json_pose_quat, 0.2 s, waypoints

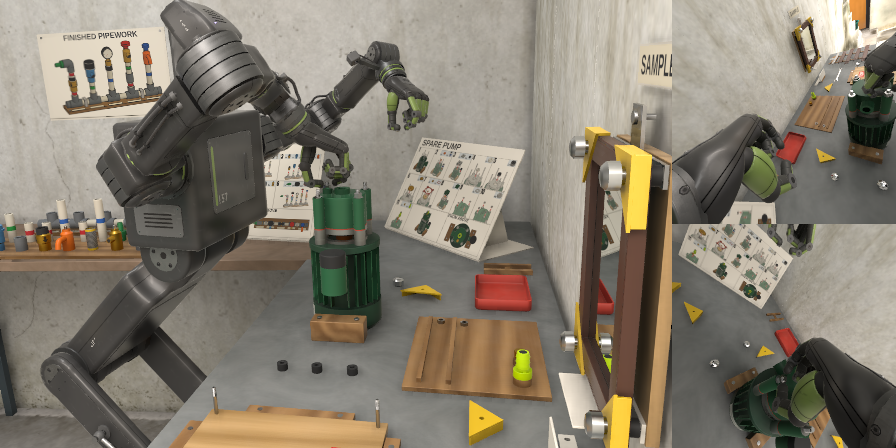R 289 35 259, 2 2 -100, 74 67 3, 7, tips 17 31 106, 18 63 108, 7 44 74, -10 40 66, -21 39 60. L 371 297 338, 0 -26 -97, -82 55 -15, 8, tips 18 -30 106, 18 -64 108, 6 -44 74, -10 -40 66, -22 -39 60. Base. Camera 724 -1034 487, -36 90 -25, 93 36 -5
{"right": {"position": [0.289, 0.035, 0.259], "rotation": [0.007, 0.407, 0.913, 0.015], "gripper": 0.007, "thumb": [0.017, 0.031, 0.106], "index": [0.018, 0.063, 0.108], "middle": [0.007, 0.044, 0.074], "ring": [-0.010, 0.040, 0.066], "little": [-0.021, 0.039, 0.060]}, "left": {"position": [0.371, 0.297, 0.338], "rotation": [0.059, 0.458, -0.879, 0.115], "gripper": 0.008, "thumb": [0.018, -0.030, 0.106], "index": [0.018, -0.064, 0.108], "middle": [0.006, -0.044, 0.074], "ring": [-0.010, -0.040, 0.066], "little": [-0.022, -0.039, 0.060]}, "base": [0.000, 0.000, 0.000]}

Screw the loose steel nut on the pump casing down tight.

{"right": {"position": [0.289, 0.035, 0.256], "rotation": [0.007, 0.408, 0.913, 0.015], "gripper": 0.004, "thumb": [0.018, 0.035, 0.106], "index": [0.019, 0.058, 0.108]}, "left": {"gripper": 0.009, "thumb": [0.018, -0.030, 0.107], "little": [-0.021, -0.039, 0.060]}}
